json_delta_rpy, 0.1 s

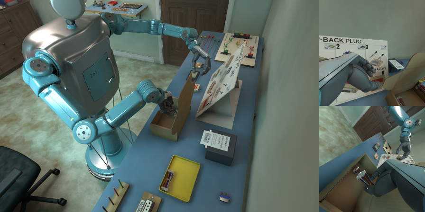R 529 -32 120, 24 -2 -97, 5 100 0, 7, tips 15 32 124, 16 62 125, 7 45 63. L 602 207 199, 0 -77 -64, -100 0 0, 26, tips 15 -26 125, 21 -67 125, 4 -67 125. Base. Camera 776 -613 783, -32 63 -71, 92 39 -6

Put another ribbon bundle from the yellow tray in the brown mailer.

{"right": {"position": {"x": -1.3, "y": 6.1, "z": 0.8}, "rotation": {"roll": 0.0, "pitch": -0.1, "yaw": 0.4}, "grip": 0.00}}
